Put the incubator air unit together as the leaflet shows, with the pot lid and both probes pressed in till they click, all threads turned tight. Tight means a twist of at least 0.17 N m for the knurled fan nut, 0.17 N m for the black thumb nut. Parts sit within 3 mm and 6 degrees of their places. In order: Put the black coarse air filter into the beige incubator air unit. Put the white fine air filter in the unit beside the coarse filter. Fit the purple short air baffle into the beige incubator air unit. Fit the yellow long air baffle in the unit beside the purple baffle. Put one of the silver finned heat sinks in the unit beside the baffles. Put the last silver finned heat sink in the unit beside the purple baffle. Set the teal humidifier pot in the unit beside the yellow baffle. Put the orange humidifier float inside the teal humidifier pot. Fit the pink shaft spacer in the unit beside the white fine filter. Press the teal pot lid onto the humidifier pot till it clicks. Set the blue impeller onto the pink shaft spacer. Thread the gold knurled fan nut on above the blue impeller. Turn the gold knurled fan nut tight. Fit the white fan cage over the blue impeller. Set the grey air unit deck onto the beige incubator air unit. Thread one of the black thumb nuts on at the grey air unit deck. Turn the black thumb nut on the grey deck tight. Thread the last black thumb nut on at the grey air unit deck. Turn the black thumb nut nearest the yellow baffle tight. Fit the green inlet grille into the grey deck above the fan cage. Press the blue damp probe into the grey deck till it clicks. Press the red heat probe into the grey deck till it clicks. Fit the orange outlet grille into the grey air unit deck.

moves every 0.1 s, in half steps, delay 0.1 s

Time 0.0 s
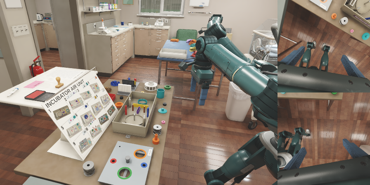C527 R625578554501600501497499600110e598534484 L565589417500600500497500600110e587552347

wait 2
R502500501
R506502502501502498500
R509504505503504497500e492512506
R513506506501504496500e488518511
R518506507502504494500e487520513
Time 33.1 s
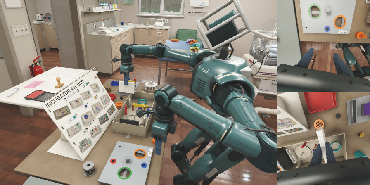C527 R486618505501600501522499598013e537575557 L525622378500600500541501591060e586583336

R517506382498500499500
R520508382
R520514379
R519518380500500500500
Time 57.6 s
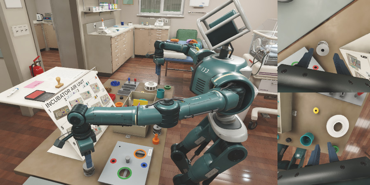C527 R541623571501600500473500596023e606583604 L452642379500600501448500585060e527585380

L498498499499500502500
hold
hold
L501500498
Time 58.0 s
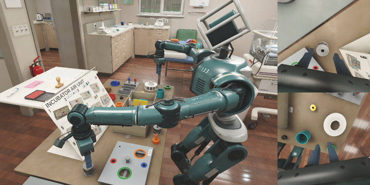C527 R542623572502600500471500596023e607583604 L452642379500600500448500585060e528585379

R500500500500500500540
R500500500500500500540 L503516500
R500500500500500500540 L506536499
R500500500500500500536 L505548497500498500500
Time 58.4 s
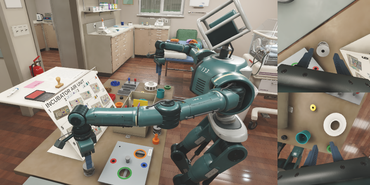C527 R542623572502600500471500596045e607583604 L453645379500600500448500585060e528587378

L503548497
L500532500
hold
hold
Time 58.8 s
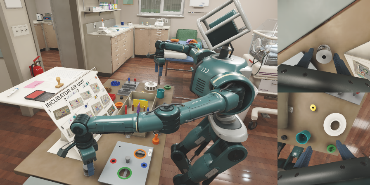C527 R542623572502600500471500596072e607583604 L453652379500600500447500585060e528590379

hold
L500500500500500500474
hold
hold
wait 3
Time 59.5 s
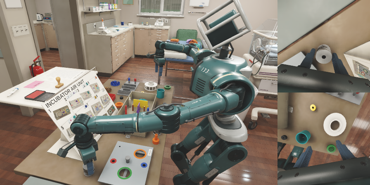C527 R542623572502600500471500596072e607583604 L453652379500600500447500585044e528590379

hold
hold
L502490504500502500500
L506458515500504500500
L512428536500506500500
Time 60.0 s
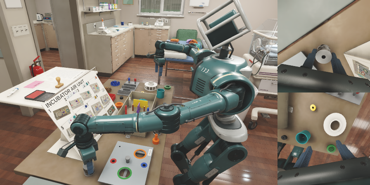C527 R542623572502600500471500596072e607583604 L453651380500600500448500585043e529588377

L523420563500512500500
L531432588501518498500
L535446602501520498500
L538456607501522498500
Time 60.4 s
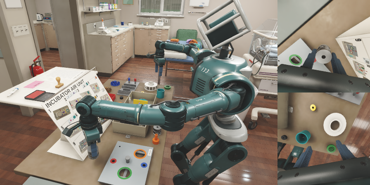C527 R542623572502600500471500596072e607583604 L458636394500600500456500590043e531581373

L540464611500522500500
L541470614500522500500e493480518
L539478613501522498500e488480527
L539482613501522498500
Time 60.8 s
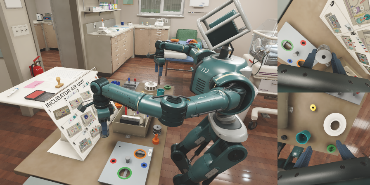C527 R542623572502600500471500596072e607583604 L467629417499600499471500596043e530578376

L539484616500522500500
L541488617500524500500
L542492615501524498500
L541496614501522498500
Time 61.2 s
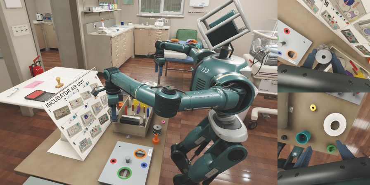C527 R542623572502600500471500596072e607583604 L475626441500600499488500599043e525576386

L541500614500522500500
L541502614502522501500
L541506614502522501500
L541512614500524500500
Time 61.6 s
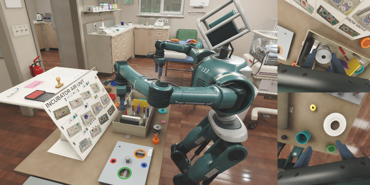C527 R542623572502600500471500596072e607583604 L484626465500600500504500600043e521576402

L537520612500522500500
L537530606501522498500
L529542581500516500500
L519544552502510501500
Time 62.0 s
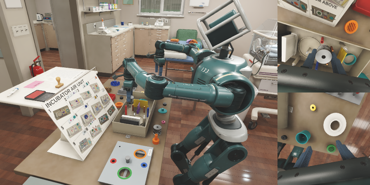C527 R542623572502600500471500596072e607583604 L492631488500600500520500598043e521579419

L508526525
hold
L500500500500500500500
hold
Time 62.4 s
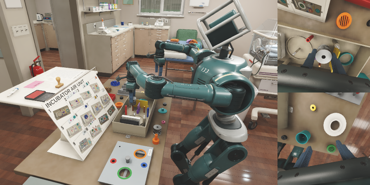C527 R542623572502600500471500596072e607583604 L494636493500600500522500597043e521581422

L501502498
L503510500
L503518500
L502520501
L500514500
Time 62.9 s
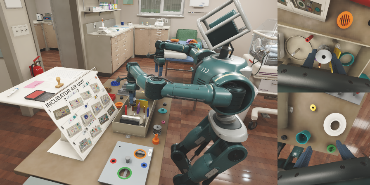C527 R542623572502600500471500596072e607583604 L495638493500600500522500597043e521582422

L500508500
hold
hold
L500514500
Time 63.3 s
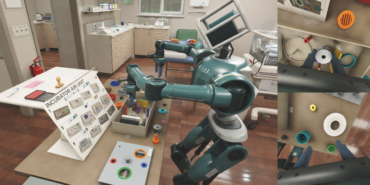C527 R542623572502600500471500596072e607583604 L495640493500600500522500597043e521583422

L500528500
L500536500
L500534500
L501528498
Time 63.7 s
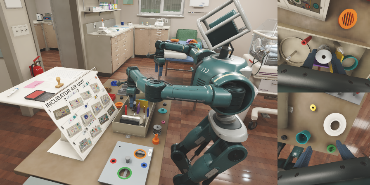C527 R542623572502600500471500596072e607583604 L495646493500600500522500597043e521586422

L500520500
L500512500
hold
hold
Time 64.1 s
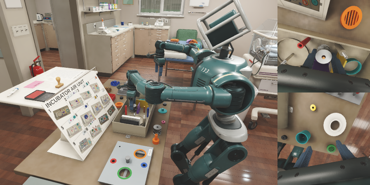C527 R542623572502600500471500596072e607583604 L495649493500600500522500597043e521587422

L500504500500500500511
hold
hold
hold
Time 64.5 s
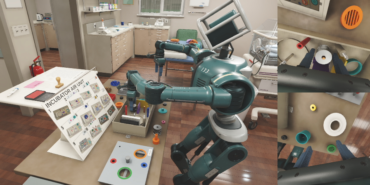C527 R542623572502600500471500596072e607583604 L495649493500600500522500597054e521588422

L501496498
L500478500
L503454497
L512434482
L528428460
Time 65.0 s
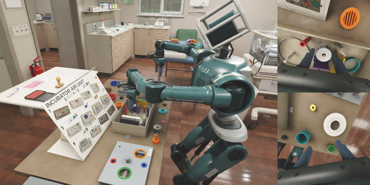C527 R542623572502600500471501596072e607583604 L495643492500600500522500597054e521583419

L545440433
L559458414e505468403
L568478403
L570492400
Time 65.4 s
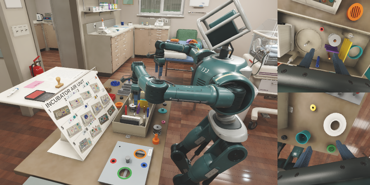C527 R542623572502600500471501596072e607583604 L505632477499600500522500597054e522577400

L572504401
L570512402
L570524402
L567534407
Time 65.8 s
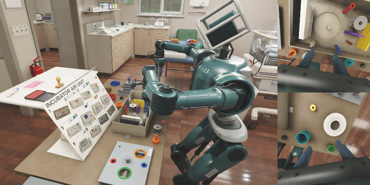C527 R542623572502600500471501596072e607583604 L519633457499600500522500597054e528578379

L553544427
L535546451
L518530476
hold
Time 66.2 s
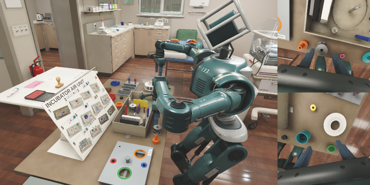C527 R542623572502600500471501596072e607583604 L529641443499600500522500597054e535583367

hold
hold
L499522502500502500506
L499544502
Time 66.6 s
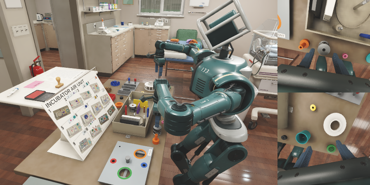C527 R542623572502600500471500596072e607583604 L529643443499600500523500597056e535583367

L500552500
L500544500
L500526500e499504502
L500510500e499496502
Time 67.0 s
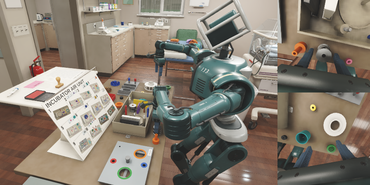C527 R542623572502600500471500596072e607583604 L529652443500600500523500597060e534588368

hold
hold
L500500500500500500474
hold
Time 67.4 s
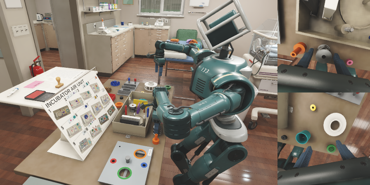C527 R542623572502600500471500596072e607583604 L529652443499600500523500597057e534587368

hold
hold
hold
hold
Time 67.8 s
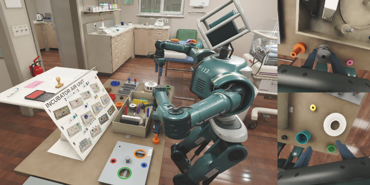C527 R542623572502600500471500596072e607583604 L529652443499600500523500597041e534587368

L502494501
L507468511500500500504
L512440526
L520424551
L524424574
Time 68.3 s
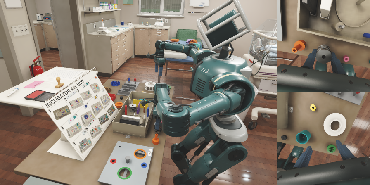C527 R542623572502600500471500596072e607583604 L531644446499600500523500597041e531582373

L509434593
L484446601
L458462601
L440476598
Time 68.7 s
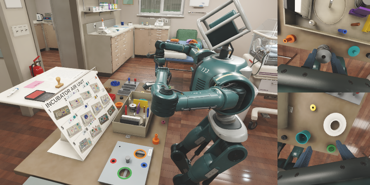C527 R542623572502600500471500596072e607583604 L531631466500600500523500597041e523577393

L426492592
L423508584
L436530564
L456542541
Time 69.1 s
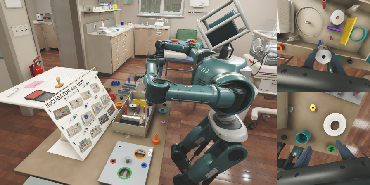C527 R542623572502600500471500596072e607583604 L517630484500600500523500597041e521578410

L476532519e499508520
hold
R500500500 L498502499
hold
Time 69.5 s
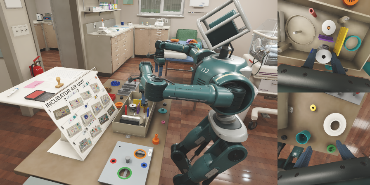C527 R542623572502600500471500596072e607583604 L512635488499600500523500597041e520579413

hold
hold
L500508500
L500518500
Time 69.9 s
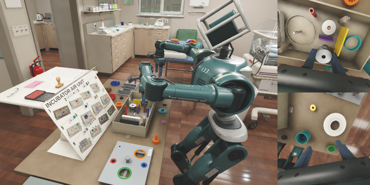C527 R542623572502600500471500596072e607583604 L512636488499600500523500597041e520579413

L500522500
L500518500
L500510500
hold
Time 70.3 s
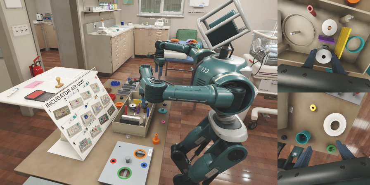C527 R542623572502600500471500596072e607583604 L512640488499600500523500597041e520581413

hold
hold
L500514500
L500530500
L500536500
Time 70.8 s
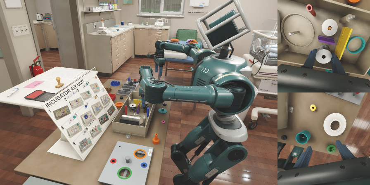C527 R542623572502600500471500596072e607583604 L512643488499600500523500597041e520583413

L500530500
L500526500
L500522500
L500512500
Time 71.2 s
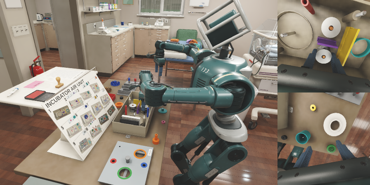C527 R542623572502600500471500596072e607583604 L512649488500600500523500597041e520586413

hold
hold
L500504500500498500510
L500504500500498500509
L500504500500500500500
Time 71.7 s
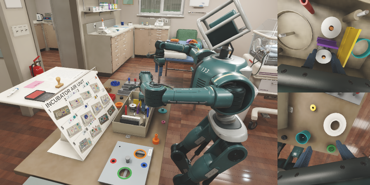C527 R542623572502600500471500596072e607583604 L512649488499600500522500597048e520586413

hold
L500488500
L500466500
L500446500
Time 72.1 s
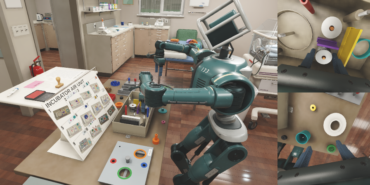C527 R542623572502600500471500596072e607583604 L512648488499600500523500597050e520585413

L500438500
L500434500
L500428500
L500432500
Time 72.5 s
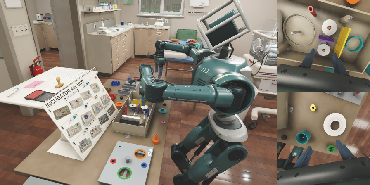C527 R542623572502600500471500596072e607583604 L513635488499600500523500597050e521578413

L500448500
L500468500
hold
hold
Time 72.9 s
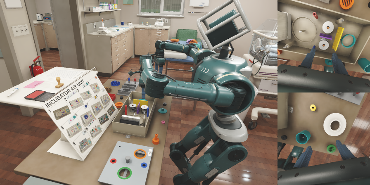C527 R542623572502600500471500596072e607583604 L513625488499600500523500597050e521574413

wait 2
L500500500
B499495500
B499487500
B499478500
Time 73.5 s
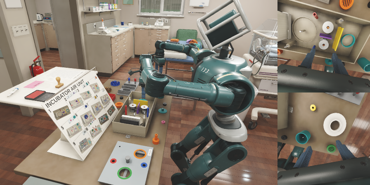C527 R542623573502600500471500596072e607583606 L513625489500600500523500597050e521574415

B499474500
B499476500
B499482500
B499491500
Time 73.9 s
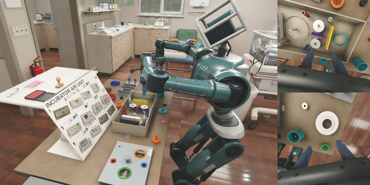C527 R544623584502600500471501596072e608583616 L514625500499600500523500597050e523574425

hold
hold
hold
hold
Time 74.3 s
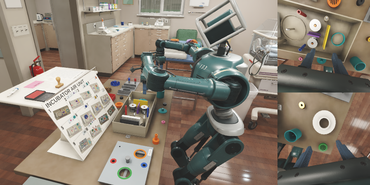C527 R544623584502600500471500596072e608583616 L514625500499600500523500597050e523574425

hold
hold
R501498470 L504490467500502500480
R503500437 L508480431500504500500
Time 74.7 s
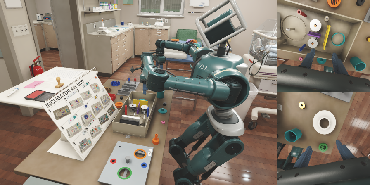C527 R544623583502600500472501596072e608583616 L515624499499600500523500597049e523574423

R505514403500498500500 L510478397500504500500
R507534389 L513484381500506500500
R506550386 L515488375500506500500
R506554393 L517492373498506499500
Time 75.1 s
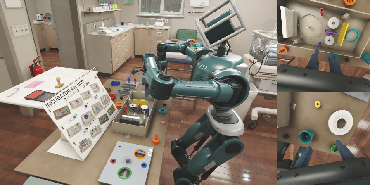C527 R545629561502600501471500596072e594583615 L517620475499600501527500596030e527573400

R505552413499498502500 L515494372498508499500
R504546439e446508484 L515496372498508499500e565504387
R504528467 L515498372498506499500
R502510488 L515498372498506499500
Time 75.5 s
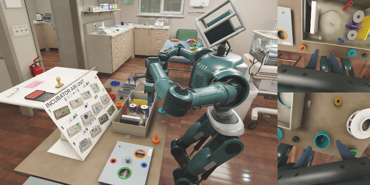C527 R546638548501600501470499595072e583585612 L520620448499600500532500595030e540575376

L515498372498508499500
R499500502 L515500372498508499500
L515502375498506499500
L515502372498506499500
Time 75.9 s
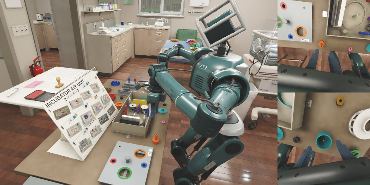C527 R546638548501600501470500595072e583585612 L523619422500600500536500593030e561579358

L516504371500506500500
L515508375500506500500
L511514395
L510518422500504500500
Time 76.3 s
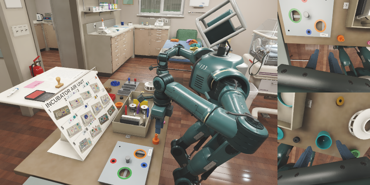C527 R546638548501600501470500595072e583585612 L526621396500600501540499592030e583583349

L506514458
L501506486
hold
hold
